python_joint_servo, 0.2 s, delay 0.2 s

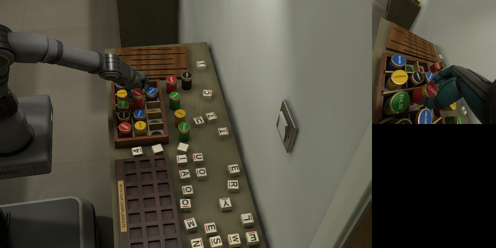R joints 62 19 69 121 12 22 -49, 466 82 108, 0 0 -100, 77 63 0, 32, tips 13 16 104, 18 61 105, 3 60 105. Torso joints 489. Base. Camera 409 -987 1139, 14 66 -74, 98 -17 3
arm.servo_j([1.087, 0.327, 1.201, 2.114, 0.214, 0.386, -0.852])
arm.gripper.move(0.032)
arm.move_thumb(0.013, 0.016, 0.104)
arm.move_index(0.018, 0.061, 0.105)
arm.move_middle(0.003, 0.060, 0.105)
torso.move(0.489)
base.move(0.000, 0.000, 0.000)

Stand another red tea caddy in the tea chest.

arm.servo_j([0.995, 0.390, 1.108, 2.138, 0.164, 0.304, -0.842])
arm.gripper.move(0.017)
arm.move_thumb(0.014, 0.029, 0.102)
arm.move_index(0.017, 0.052, 0.104)
arm.move_middle(0.003, 0.056, 0.104)
